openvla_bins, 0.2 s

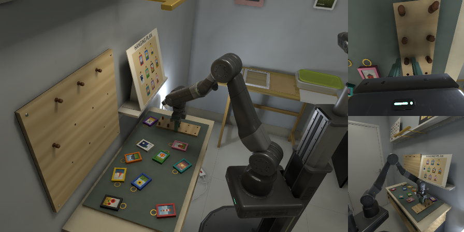R 18 64 1460, -5 81 59, 30 -55 78, 29. Base. Camera 953, 6 -81 -59

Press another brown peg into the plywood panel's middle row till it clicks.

128 128 128 128 128 128 0 128 128 128
